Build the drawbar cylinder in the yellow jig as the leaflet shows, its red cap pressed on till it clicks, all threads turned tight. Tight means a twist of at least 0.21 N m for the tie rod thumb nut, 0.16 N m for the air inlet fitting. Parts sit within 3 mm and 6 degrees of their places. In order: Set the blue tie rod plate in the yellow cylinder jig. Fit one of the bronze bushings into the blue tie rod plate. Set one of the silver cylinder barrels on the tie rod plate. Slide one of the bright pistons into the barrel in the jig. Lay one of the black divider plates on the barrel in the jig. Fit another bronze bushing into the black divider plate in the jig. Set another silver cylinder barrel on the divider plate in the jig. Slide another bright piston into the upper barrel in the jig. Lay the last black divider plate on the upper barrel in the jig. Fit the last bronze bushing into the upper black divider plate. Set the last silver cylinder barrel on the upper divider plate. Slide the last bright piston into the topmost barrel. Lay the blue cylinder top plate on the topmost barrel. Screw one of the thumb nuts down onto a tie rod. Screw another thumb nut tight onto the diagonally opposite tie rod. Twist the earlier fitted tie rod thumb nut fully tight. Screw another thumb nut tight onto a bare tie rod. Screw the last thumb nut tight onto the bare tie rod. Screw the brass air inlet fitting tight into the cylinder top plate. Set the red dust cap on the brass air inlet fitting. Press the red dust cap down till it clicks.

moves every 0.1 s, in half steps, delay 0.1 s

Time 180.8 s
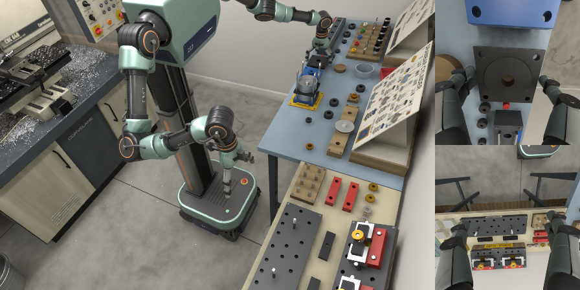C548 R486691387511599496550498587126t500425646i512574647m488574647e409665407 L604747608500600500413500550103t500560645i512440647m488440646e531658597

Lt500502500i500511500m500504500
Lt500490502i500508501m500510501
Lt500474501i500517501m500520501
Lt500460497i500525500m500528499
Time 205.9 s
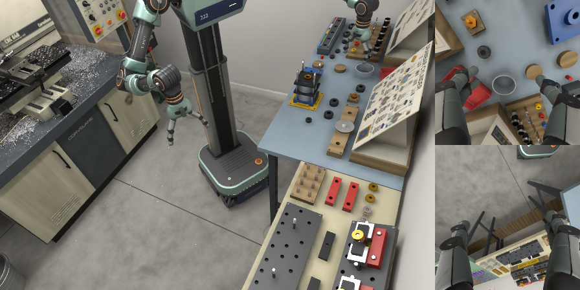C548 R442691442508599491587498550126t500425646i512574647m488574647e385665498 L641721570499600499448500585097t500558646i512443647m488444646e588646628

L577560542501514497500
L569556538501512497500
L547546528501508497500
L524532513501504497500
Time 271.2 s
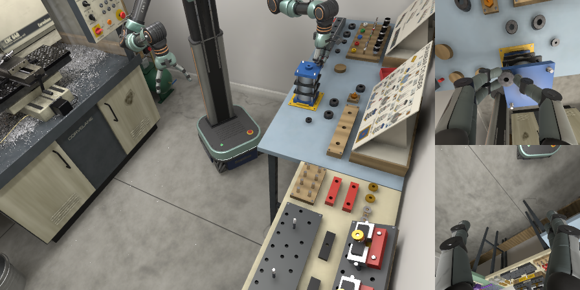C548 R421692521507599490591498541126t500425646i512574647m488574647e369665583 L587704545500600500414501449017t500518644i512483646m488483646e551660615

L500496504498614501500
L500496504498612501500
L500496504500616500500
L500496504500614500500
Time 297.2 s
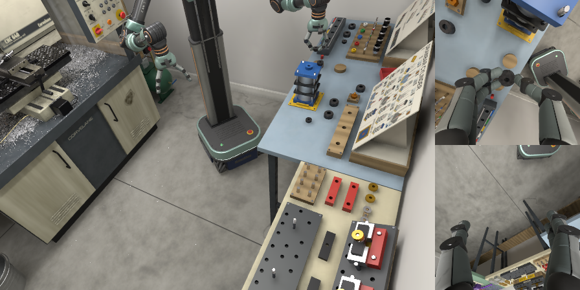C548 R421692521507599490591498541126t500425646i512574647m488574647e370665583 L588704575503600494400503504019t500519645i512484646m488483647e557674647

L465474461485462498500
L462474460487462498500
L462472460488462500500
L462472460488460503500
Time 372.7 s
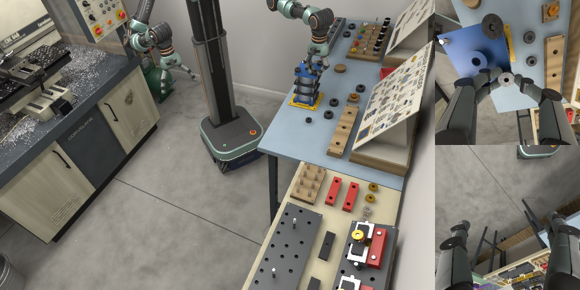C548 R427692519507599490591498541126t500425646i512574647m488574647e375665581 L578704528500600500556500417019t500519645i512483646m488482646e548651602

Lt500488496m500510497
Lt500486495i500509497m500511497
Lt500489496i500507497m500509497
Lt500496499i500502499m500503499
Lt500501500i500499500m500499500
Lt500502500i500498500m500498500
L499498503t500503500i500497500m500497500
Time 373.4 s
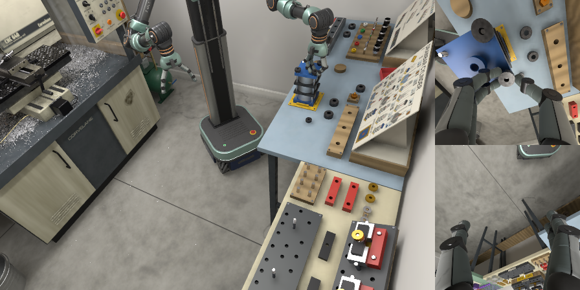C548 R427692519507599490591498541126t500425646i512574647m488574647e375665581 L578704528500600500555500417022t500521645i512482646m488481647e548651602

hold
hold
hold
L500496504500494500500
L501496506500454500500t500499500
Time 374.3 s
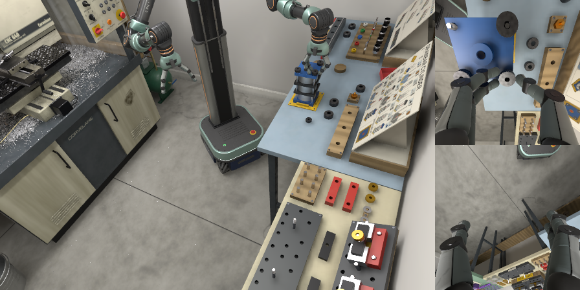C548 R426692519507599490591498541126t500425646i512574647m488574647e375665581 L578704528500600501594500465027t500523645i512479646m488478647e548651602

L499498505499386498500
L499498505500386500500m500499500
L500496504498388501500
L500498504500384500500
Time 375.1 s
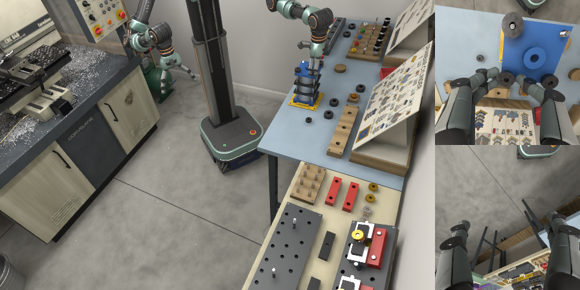C548 R426692519507599491591498541126t500425646i512574647m488574647e375665581 L578704529500600500525500597028t500523645i512478646m488478647e548652603

L499498503500386500500
L499498503499386498500
L499498503499386498500
L499498503500384500500
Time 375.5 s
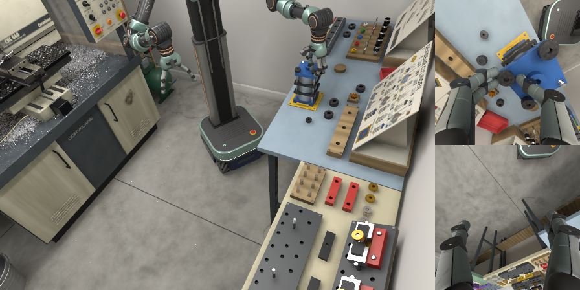C548 R426692519507599491591498541126t500425646i512574647m488574647e375665581 L577704529500600500445500584028t500523645i512478646m488478647e548652603

L499498503498386501500
L499498503499386498500
L499498503500386500500
L500498500500384500500
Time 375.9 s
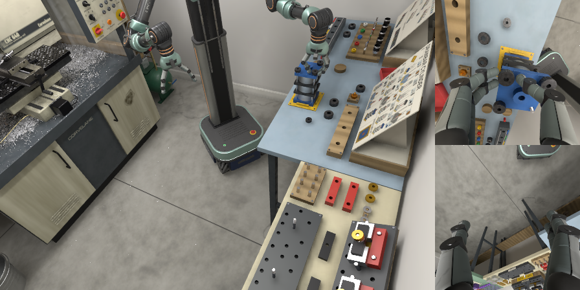C548 R426692519507599490591498541126t500425646i512574647m488574647e375665581 L577704529500600500401500516028t500523645i512478646m488478647e548652603

L501498502500384500500
L501498502500386500500
L501498502500388500500
L501498502499388498500
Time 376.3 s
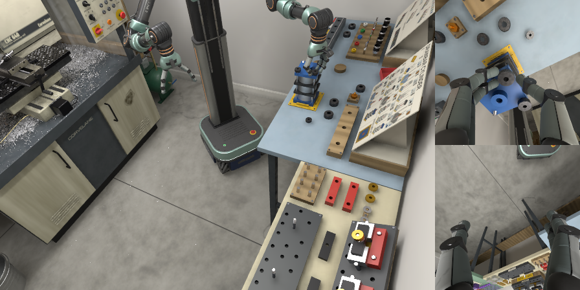C548 R426692519507599491591498541126t500425646i512574647m488574647e375665581 L577704528500600500423500437028t500523645i512478646m488478647e548651602

L502498503499386498500
L502498503500386500500
L502498503500394500500
L502496503500434500500
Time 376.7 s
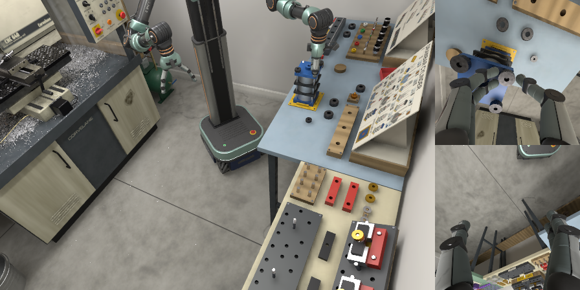C548 R426692519507599490591498541126t500425646i512574647m488574647e375665581 L578704528500600500504500400028t500523645i512478646m488478647e548651602

L500498504500474500500
hold
L499498503
hold
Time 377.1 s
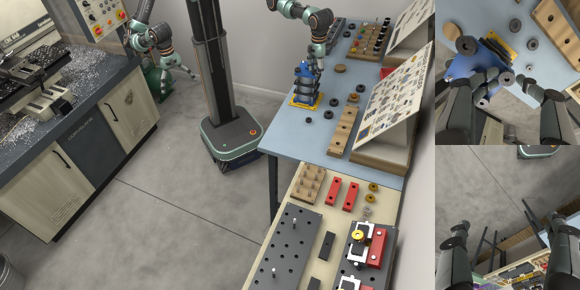C548 R426692519507599491591498541126t500425646i512574647m488574647e375665581 L578704528500600500515500401028t500523645i512478646m488478647e548651602

Lt500496500i500503500m500504500
Li500504500m500505500
Lt500496500m500505500
Lt500498499i500501500m500502499
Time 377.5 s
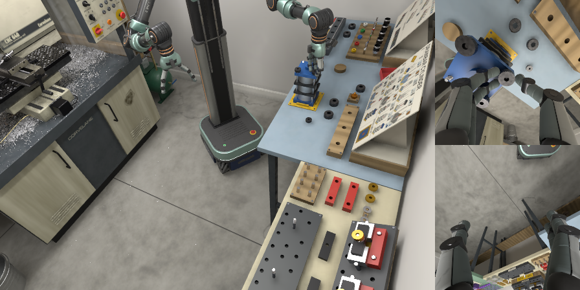C548 R426692519507599491591498541126t500425646i512574647m488574647e375665581 L578704528500600500515500401022t500520645i512480646m488482646e548650602

Lt500487495i500509497m500509496
Lt500477489i500516493m500516493
L500498504500508500500t500475488i500519493m500518493
L500496504500546500500i500519493m500518493
L499496505498590501500t500475488m500519493
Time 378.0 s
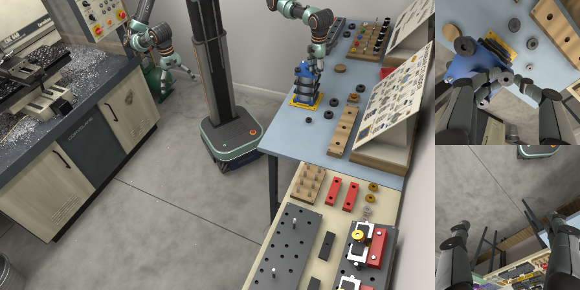C548 R426692519507599491591498541126t500425646i512574647m488574647e375665581 L578704528500600501501501400018t500518644i512482645m488483645e548651602

L499496505498610501500
L499496505500614500500t500476489m500518493
L499496505500612500500
L499496505500616500500t500478490i500517494m500516494
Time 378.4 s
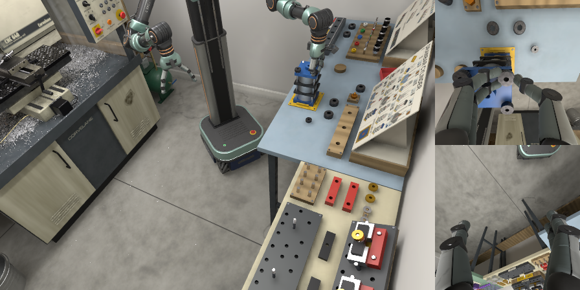C548 R426692519507599491591498541126t500425646i512574647m488574647e375665581 L577704528500600500422500438017t500518644i512482646m488484646e548651602

L501498506498616501500
L501498506498616501500t500479491i500516494m500515494
L501498506500612500500t500480491
L501498506500614500500i500515494
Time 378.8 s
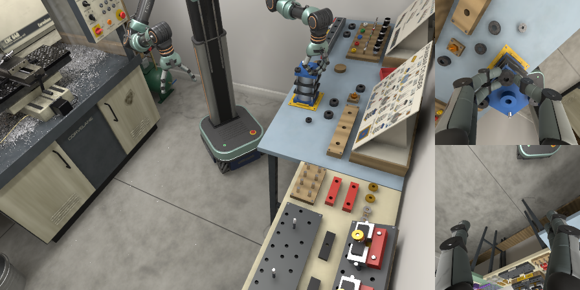C548 R426692519507599490591498541126t500425646i512574647m488574647e375665581 L577704529500600500402500517018t500518645i512482646m488483646e548652603

L500498504500614500500t500481492m500514495
L500498504500614500500
L500496504500614500500i500514495
L500498504501616502500m500513495
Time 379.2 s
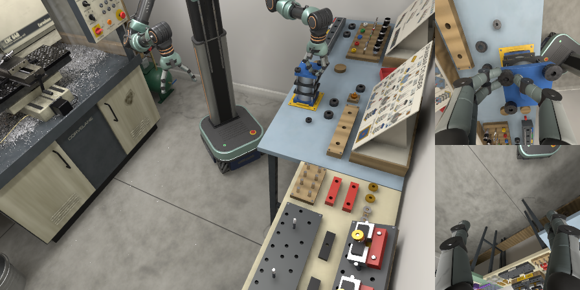C548 R426692519507599490591498541126t500425646i512574647m488574647e375665581 L577704529501600500438501579018t500518645i512482646m488483646e548652603

L502498503501614502500t500482492
L502498503500612500500
L502498503500612500500
L500498504500612500500
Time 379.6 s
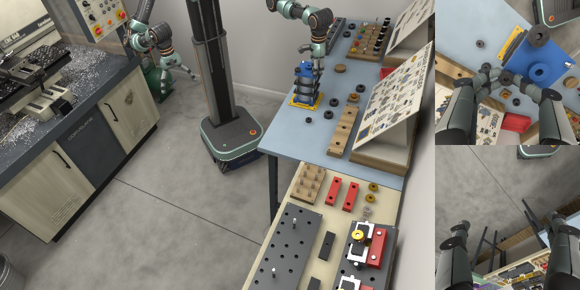C548 R426692519507599490591498541126t500425646i512574647m488574647e375665581 L578704529500600500516500599018t500518645i512482646m488483646e548652603

L502498503500616500500
L501498502500616500500
L499498503501614502500
L499498503500614500500
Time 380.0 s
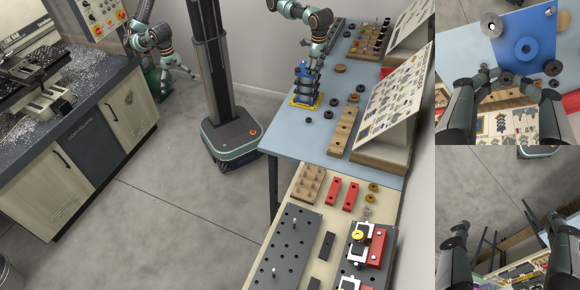C548 R426692519507599490591498541126t500425646i512574647m488574647e375665581 L578704529500600500585500553018t500518645i512482646m488483646e548651603

L499498503500614500500
L499496503500612500500
L499498503500614500500
L499498503500614500500
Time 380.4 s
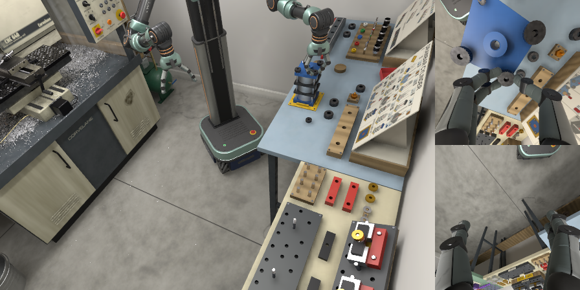C548 R426692519507599491591498541126t500425646i512574647m488574647e375665581 L578704528500600500593500464018t500518645i512482646m488483646e548651603

L498496504500616500500
L498498504500608500500
L499498503500570500500
hold
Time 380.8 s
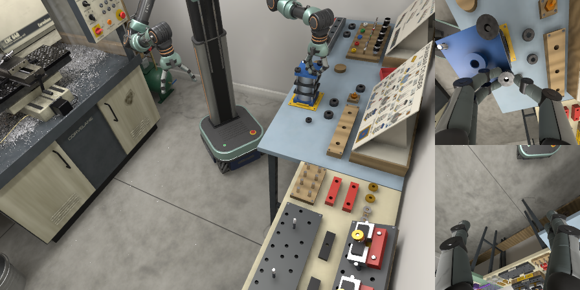C548 R426692519507599491591498541126t500425646i512574647m488574647e375665581 L578704528500600500555500417018t500518645i512482646m488483646e548651602

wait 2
Lt500486495i500510497m500510497
Lt500495498i500504499m500503499
Lt500501500i500499500m500499500
L500498504t500502500i500498500m500498500
Lt500502500i500498500m500498500
L500498504
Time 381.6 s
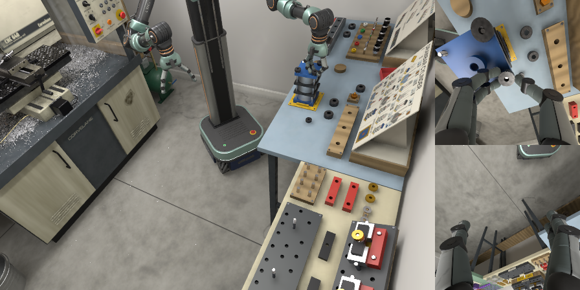C548 R426692519507599490591498541126t500425646i512574647m488574647e375665581 L578704528500600500555500417023t500521645i512480646m488481646e548651602

L500498504500494500500
L500498504500456500500
L500498504500412500500
L501496506499390498500
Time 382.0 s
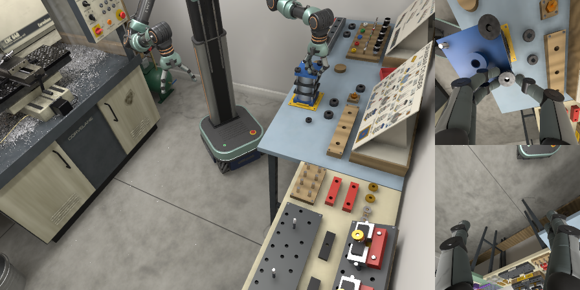C548 R426692519507599491591498541126t500425646i512574647m488574647e375665581 L578704528500600500584500446025t500522645i512479646m488480646e548651602

L501498506499388498500
L500498504500384500500
L500498504500384500500m500499500
L500496504500384500500
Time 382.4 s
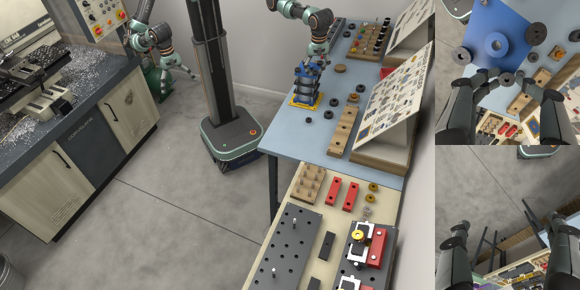C548 R426692519507599490591498541126t500425646i512574647m488574647e375665581 L578704529500600500596500527025t500522645i512479646m488480646e548651603

L500498504500386500500m500499500
L500498504500384500500t500501500i500499500m500499500
L499498505499386498500m500499500
L499498505499388498500
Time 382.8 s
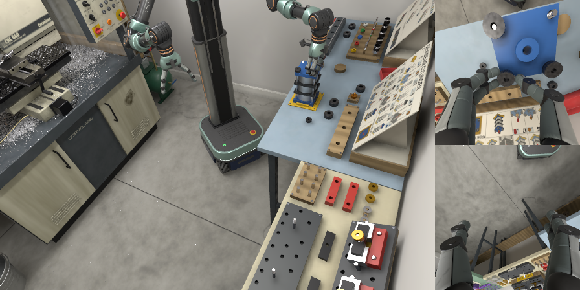C548 R426692519507599491591498541126t500425646i512574647m488574647e375665581 L578704529500600500553499584026t500522645i512479646m488479646e548652603

L498498504498386501500t500501500i500499500m500499500
L499498503498386501500
L499498503500384500500
L499498503500386500500
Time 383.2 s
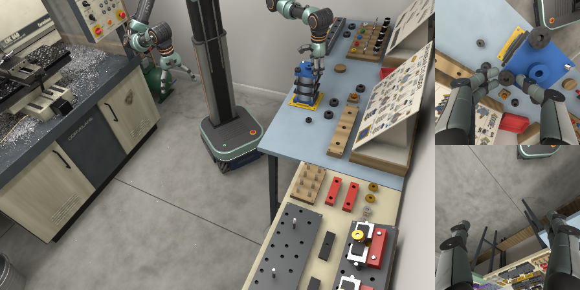C548 R426692519507599490591498541126t500425646i512574647m488574647e375665581 L578704529500600500473500596028t500523645i512478646m488478646e548652603

L498498504500388500500
L498498504500388500500
L499498503500386500500
L500498500500386500500
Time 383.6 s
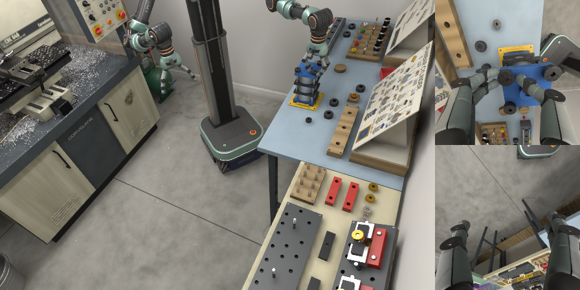C548 R426692519507599490591498541126t500425646i512574647m488574647e375665581 L577704529500600500410500544028t500523645i512478646m488478646e548652603

L501498502500388500500
L501498502499386498500
L501498502499384498500
L499498503500384500500
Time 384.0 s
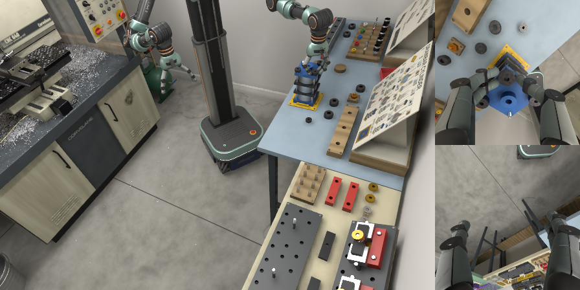C548 R426692519507599491591498541126t500425646i512574647m488574647e375665581 L577704528500600500407500464028t500523645i512478646m488478646e548651603

L501496502500384500500
L501498502500386500500
L501498502500384500500
L502498503500388500500
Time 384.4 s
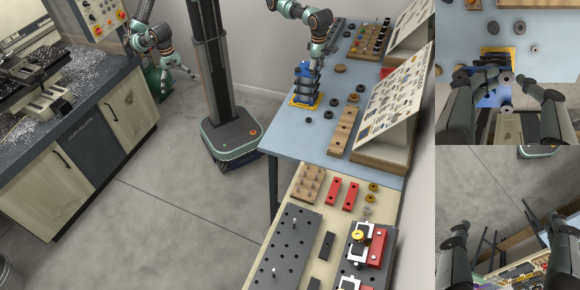C548 R426692519507599491591498541126t500425646i512574647m488574647e375665581 L577704528500600500475500403028t500523645i512478646m488478646e548651602

L504496502499394498500
L502498503499432498500
hold
L500498504500496500500
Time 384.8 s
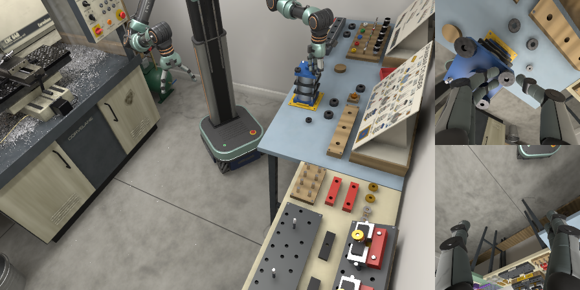C548 R426692519507599490591498541126t500425646i512574647m488574647e375665581 L578704528500600500515500401028t500523645i512478646m488478646e548651602

hold
Lt500497500i500503500m500504500
Lt500496500i500504500
Li500504500m500504500
L499498503t500497499
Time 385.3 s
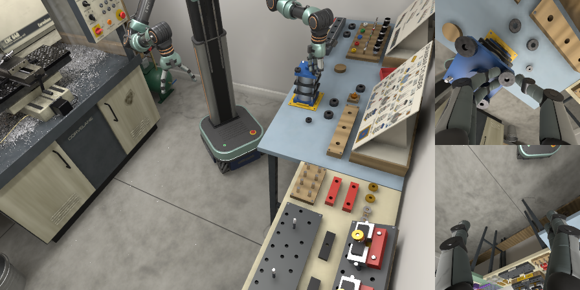C548 R426692519507599491591498541126t500425646i512574647m488574647e375665581 L578704528500600500515500401021t500520645i512482646m488482646e548651602

Lt500486494i500510496m500510496
Lt500475488i500518492m500519492
L500498504500508500500t500474487i500520491m500520491
L498496504500546500500i500519492
L498496504498588501500
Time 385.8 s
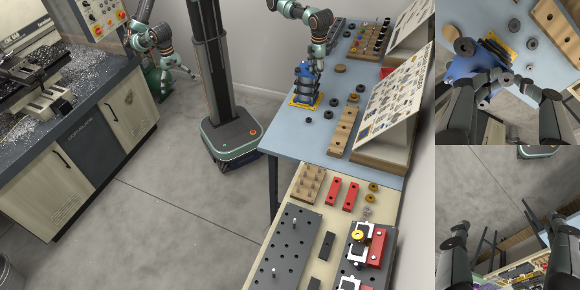C548 R426692519507599491591498541126t500425646i512574647m488574647e375665581 L578704528500600500492500400017t500518644i512483645m488483645e548651602

L499496505498608501500i500519493
L497496507500614500500t500476489
L497496507500614500500
L499496505500614500500
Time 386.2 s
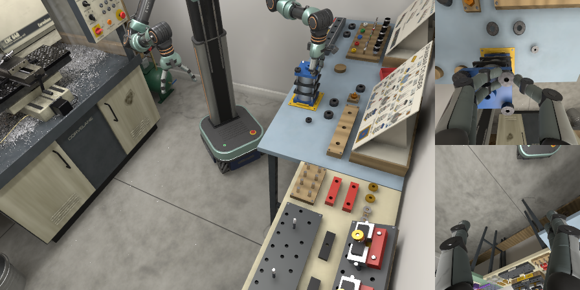C548 R426692519507599491591498541126t500425646i512574647m488574647e375665581 L577704528500600500422500438017t500517644i512483646m488483645e548651603

L499496505500614500500
L499496505500616500500t500478489i500518493m500518493
L500496507500616500500t500478490i500517493
L500496507501616502500t500479490m500517493
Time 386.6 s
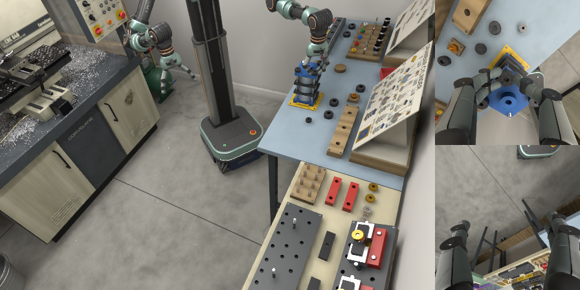C548 R426692519507599491591498541126t500425646i512574647m488574647e375665581 L577704528501600500401501517017t500517644i512483646m488483646e547652603

L501496506501614502500
L501496506500614500500
L501496506500616500500
L501496506500616500500
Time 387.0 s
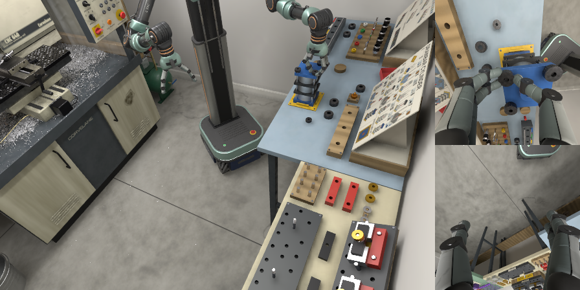C548 R426692519507599491591498541126t500425646i512574647m488574647e375665581 L577704529500600500447500585017t500518644i512483646m488483646e548652603

L501496506500612500500
L501496506500614500500t500480491m500517494
L502496503501614502500
L502496503501614502500
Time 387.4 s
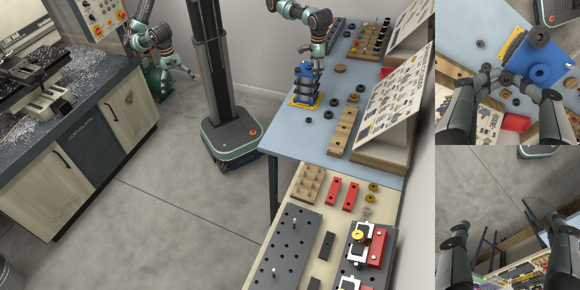C548 R426692519507599491591498541126t500425646i512574647m488574647e375665581 L578705529500600500516500599017t500518644i512483646m488483646e548652603

L502496503500616500500i500516494
L502496503500614500500
L501496502500614500500
L501496502500614500500t500481492i500515494m500516494
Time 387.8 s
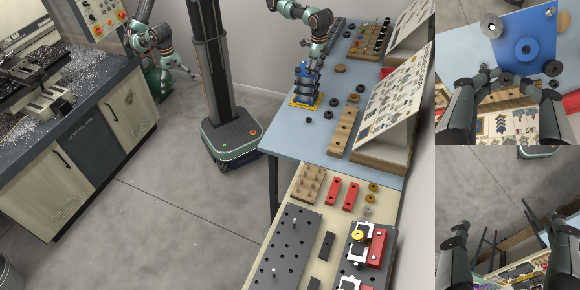C548 R426692519507599491591498541126t500425646i512574647m488574647e375665581 L578705529500600500589500545017t500518644i512483646m488483646e548651603

L499496503500614500500
L499496503500614500500
L499498503500614500500t500482492m500515494
L499498503500614500500i500514495m500514495
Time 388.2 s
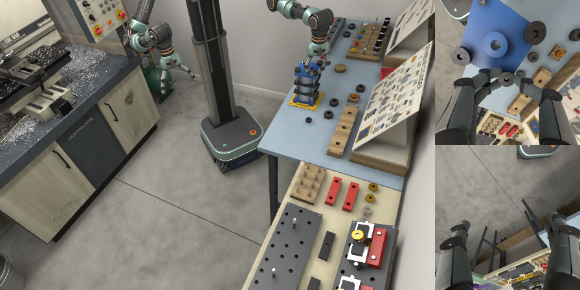C548 R426692519507599491591498541126t500425646i512574647m488574647e375665581 L578705528500600500593500464018t500518644i512483646m488483646e548651603

L499496503500614500500
L499496503500608500500
L499498503500568500500
L498496504498524501500
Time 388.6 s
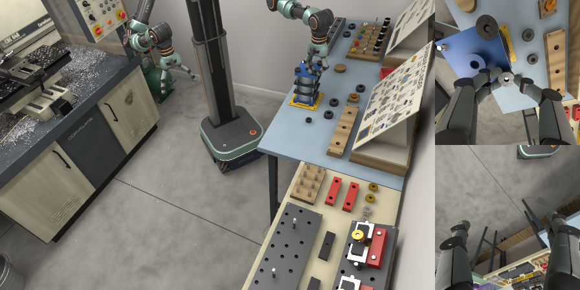C548 R426692519507599491591498541126t500425646i512574647m488574647e375665581 L578705528500600500555500417018t500518644i512483646m488483646e548651602

hold
hold
L500496504500500500500t500487495i500510496m500510496
Lt500495499i500504499m500504499
Lt500501500i500499500m500499500
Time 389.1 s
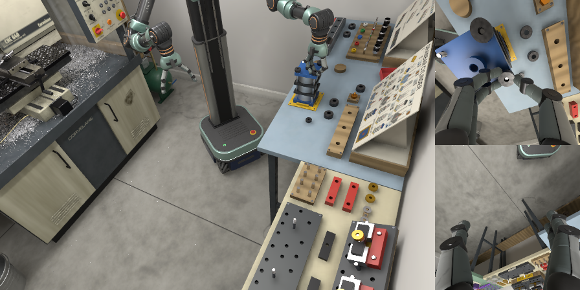C548 R427692519507599491591498541126t500425646i512574647m488574647e375665581 L578705528500600500555500416018t500518645i512483646m488483646e548651602

Lt500502500i500498500m500498500
L499498503i500498500m500498500
hold
L499498503500492500500
L500498504500454500500
